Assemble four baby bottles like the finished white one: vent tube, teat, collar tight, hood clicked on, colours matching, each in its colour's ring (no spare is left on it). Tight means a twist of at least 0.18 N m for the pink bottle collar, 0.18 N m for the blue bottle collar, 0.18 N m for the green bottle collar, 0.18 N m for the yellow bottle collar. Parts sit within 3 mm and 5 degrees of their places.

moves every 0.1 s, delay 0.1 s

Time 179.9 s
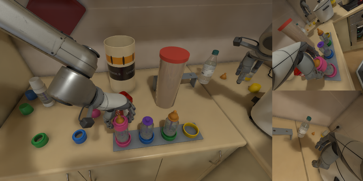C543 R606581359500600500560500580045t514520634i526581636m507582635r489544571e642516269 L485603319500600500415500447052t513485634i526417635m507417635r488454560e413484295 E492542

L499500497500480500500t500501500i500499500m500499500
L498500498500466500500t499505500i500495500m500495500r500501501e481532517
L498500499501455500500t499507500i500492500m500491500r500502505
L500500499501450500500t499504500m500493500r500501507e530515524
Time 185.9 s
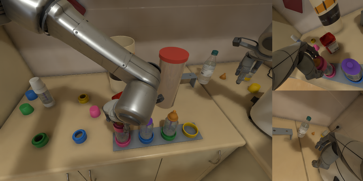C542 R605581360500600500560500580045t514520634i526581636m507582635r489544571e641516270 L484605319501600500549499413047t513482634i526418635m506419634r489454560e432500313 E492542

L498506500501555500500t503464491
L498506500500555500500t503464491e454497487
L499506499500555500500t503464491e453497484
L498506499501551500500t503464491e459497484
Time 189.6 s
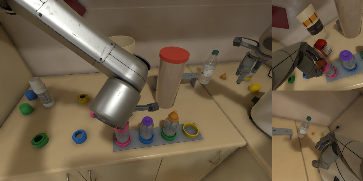C543 R605581359500600500560500580045t514520634i526581636m507582635r489544571e642516269 L485599319500600500530500405037t514478634i526424635m507425635r489456571e430491306 E492542

Lm500504500
Lt501493499i499503499m500501499
Lt501491499i499504499m500502499r500500498
L499502499t501491499r500500497
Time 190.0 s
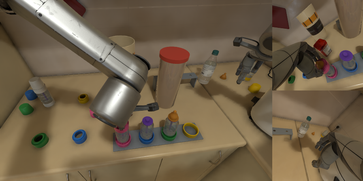C543 R605581359500600500560500580045t514520634i526581636m507582635r489544571e642516269 L485599319500600500530500405035t514477634i525425635m507426635r489456571e430491306 E492542

L499505499t500494499i500503500m500504499r500500497
L499507499t500494499r500500497
L499510499t500493499m500503499r500499498
L499510499t500492499
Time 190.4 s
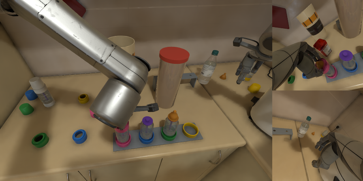C542 R605581360500600500560500580045t514520634i526581636m507582635r489544571e642516270 L485600320500600501530501405035t514478634i525426635m507427634r489456567e431491307 E492542

Lt501492499m500502500
L499510499t501492499
Lt501492499
Lt501492499
L499512498499502500500t501492499r500500501
L499515498499505500500
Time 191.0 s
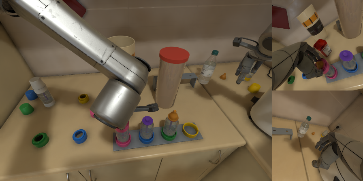C542 R605581360500600500560500580045t514520634i526581636m507582635r489544571e642516270 L485600320500600502529502404036t514479634i525426634m507427634r489455567e431491307 E492542

L499516498498509500500e500508505
L499516498497514500500
L499516499497519500500
L499516498498522500500
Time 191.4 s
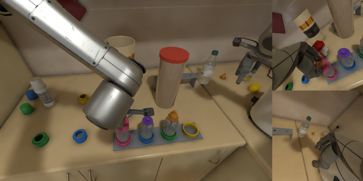C542 R605581360500600500560500580045t514520634i526581636m507582635r489544571e642516271 L485600321500600502510502401036t514479634i524426634m507428634r489455568e426490306 E492542

L499516497498523501500
L499516497497523501500
L499516498497520500500e485508502
L498516497497516500500
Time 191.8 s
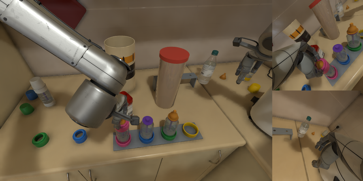C542 R606581360500600500560500580045t514520634i526581636m507582635r489544571e642516271 L485600321501600502479502402036t514479633i524426634m507428634r489455568e418490303 E492542

L498516497498511501500
hold
hold
L498516497497502501500
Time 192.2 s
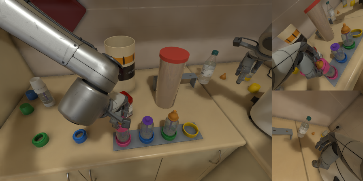C542 R606581360500600500560500580045t514520634i526581636m507582635r489544571e642516271 L485600321501600503471503404036t514479633i524426634m507428634r489455568e416489302 E492542

hold
hold
hold
hold
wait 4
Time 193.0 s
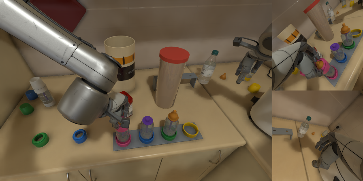C542 R606581360500600500560500580045t514520634i526581636m507582635r489544571e642516271 L485600321501600502470503405036t514479633i524426634m507428634r489455568e416489302 E492542

hold
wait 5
L498506497t501492500
L498498497t500497500i500501500
L499497497t500501500i500501500m500501500
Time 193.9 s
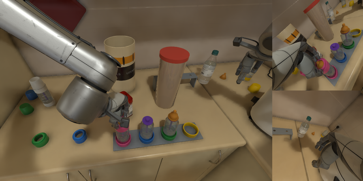C543 R606581360500600500560500580045t514520634i526581636m507582635r489544571e642516270 L485599320500600501470501405036t514478634i525425635m507427635r489455568e415488300 E492542

L499498497t500502499i499500499m500500499
L499498497i500498499m500499499
L499496498t500502500i500498500m500498500
L499490499t499503500i500497500m500497500
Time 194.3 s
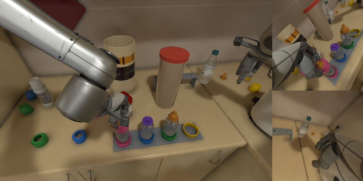C543 R605581359500600500560500580045t514520634i526581636m507582635r489544571e642516269 L485598319500600500469500405038t514480633i525425634m507426634r489455568e415487299 E492542

L499483499m500497501r500500501
L499479499500499500500t499505501i500493501m500491501r500501502
L497478499500496500500t499507501i501490502m500488501r500501503e495485485
L488481500500489500500t498509500i501487501m500486500e495487485
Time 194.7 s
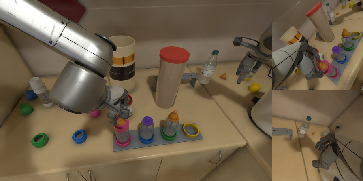C543 R606581359500600500560500580045t514520634i526581636m507582635r489544571e642516269 L484590319500600500472500404052t513485634i525417635m507417635r489456569e412481293 E492542

L477486501500482500500t499509500i501488500m500488500e492491487
L465495502500475500500t499506500r500500501e490496491
L455503502500471500500t500502500e488500494
L450510500500470500500e487504498
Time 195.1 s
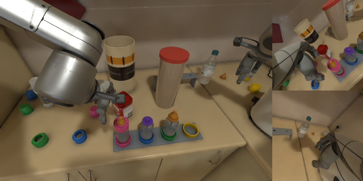C543 R605581360500600500560500580045t514520634i526581636m507582635r489544571e642516269 L470587320501600500507500400072t511494634i526406635m507406635r489456571e407479288 E492542

L450514498500471501500e488508502
L450517497500472501500e488511504
L451519497500472501500e487513505
L451520497500472501500e486515506
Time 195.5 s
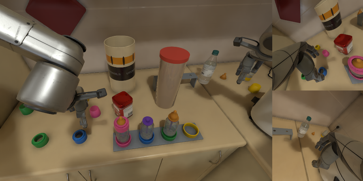C543 R606581360500600500560500580045t514520634i526581636m507582635r489544571e642516269 L449594320501600500548499412071t511493634i526406635m507406635r489456571e400483288 E492542

L450521496500472501500e485517506
L450521496500472501500
L451521496500472502500
L452522495500471502500e475526504
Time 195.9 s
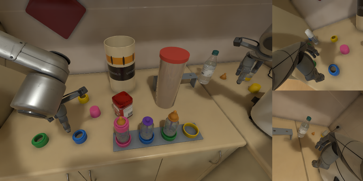C543 R606581359500600500560500580045t514520634i526581636m507582635r489544571e642516269 L428603318501600500580499440071t511493634i526406635m507406635r489456571e391490288 E492542

L452522496500470501500e469531500
L452522496500470501500e466535496
L454521496500470501500e469534494
L460519497500471501500
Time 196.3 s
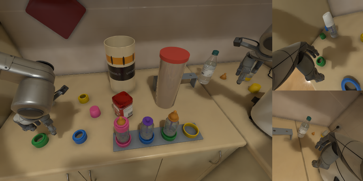C543 R606581359500600500560500580045t514520634i526581636m507582635r489544571e642516269 L408612317500600500598499481071t511493634i526406635m507406635r489456571e376504286 E492542

L468516499500474501500e483523497
L479513500501481501500e485523498
L488511499501487500500
L494509499500493500500
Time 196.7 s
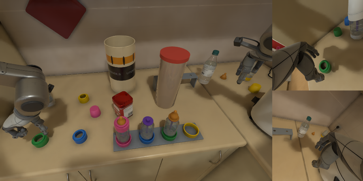C543 R606581359500600500560500580045t514520634i526581636m507582635r489544571e643516269 L398618317500600500599500512071t511493634i526406635m507406635r489456571e370513284 E492542

L498506499
L500503499
hold
hold
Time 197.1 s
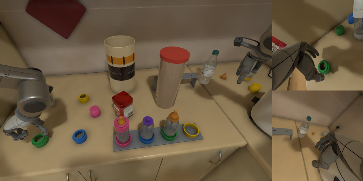C543 R606581359500600500560500580045t514520634i526581636m507582635r489544571e642516269 L397620317500600500599500514071t511493634i526406635m507406635r489456571e370514285 E492542

hold
L499506498
L499512498
L498516499
L498517499
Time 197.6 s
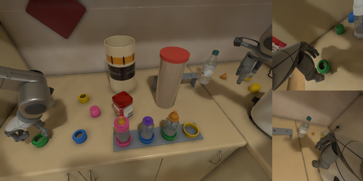C543 R606581359500600500560500580045t514520634i526581636m507582635r489544571e642516269 L397624317500600500599500514071t511493634i526406635m507406635r489456571e371517287 E492542

L499516498
L499513498t500498500i500502500m500502500
L499509499501500500500t501495500i500506500m500505500
L500506499t501495500
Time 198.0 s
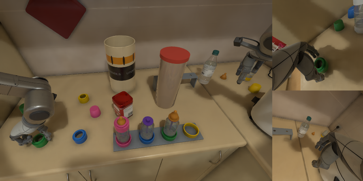C543 R606581359500600500560500580045t514520634i526581636m507582635r489544571e642516269 L397630317500600500599500514069t512492634i526407635m507407635r489456571e371521290 E492542

Lt501495500i500506500m500505500
L499500499t501496500i500505500m500505500
Lt501496500i500505500m500505500
Lt501496500i500505500m500505500
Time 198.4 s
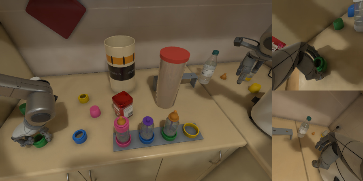C543 R606581359500600500560500580045t514520634i526581636m507582635r489544571e642516269 L397632317500600500599500514056t513486634i526414635m507413635r489456571e371522290 E492542

Lt501496500i500505500m500505500
Lt500501500i500500501m500505500
Li500499500m500505500
Lt500495500i500503500m500501500
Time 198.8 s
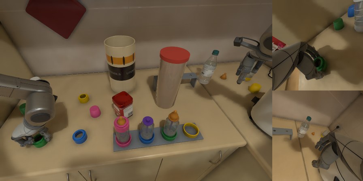C543 R606581359500600500560500580045t514520634i526581636m507582635r489544571e642516269 L397632317500600500599500514052t513486634i526417636m507418635r489456571e371522290 E492542

Lt501484499i499507499m500504499r500500497
Lt502476496i499511498m500507497
Lt502477496m499509497r500500497
Lt502477496i499513498m499512497r500500497
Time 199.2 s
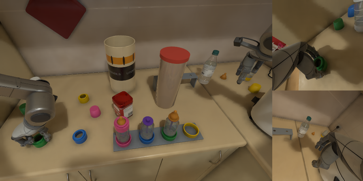C543 R606581359500600500560500580045t514520634i526581636m507582635r489544571e642516269 L397632317500600500599500514048t513483634i526418635m507418635r489456569e371522290 E492542

L500498499t501478496r500500497
L500491499t501478496r500500497
L501483500500502500500t501477496m500511497r500499497
L507475502500507500500t501477496r500499497
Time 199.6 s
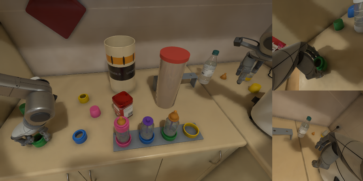C543 R606581359500600500560500580045t514520634i526581636m507582635r489544571e642516269 L397629317500600501599500514048t513483634i526418636m506419635r489456565e371519288 E492542

L515469505500512500500t501477496r500499497
L526466509500517500500t501477496r500499497e513476502
L535465511500520500500t501477496e520475507
L541467512500521500500t501477495r500499499
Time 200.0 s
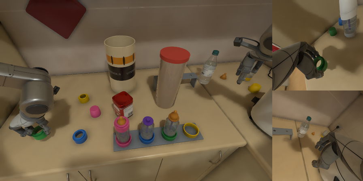C543 R606581359500600500560500580045t514520634i526581636m507582635r489544571e643516269 L406616321500600501600500493048t513483634i526418636m507419635r489455561e376509288 E492542

L543471511500521500500t501477495r500499499
L545473509500520500500t501477495
L547475507500519500500t501477496
L548477507500519500500t501477496e530483512
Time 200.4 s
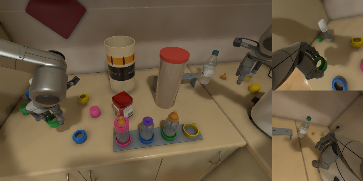C543 R606581359500600500560500580045t514520634i526581636m507582635r489544571e642516269 L425603325499600500593501462048t513483634i526418636m507419635r489454560e387501293 E492542

L548478506500519499500t501477496e530483510
L549479504500518499500t501477496e529485509
L549480503500518499500t501477496e530488510
L550482503500518499500t501477496e531490510
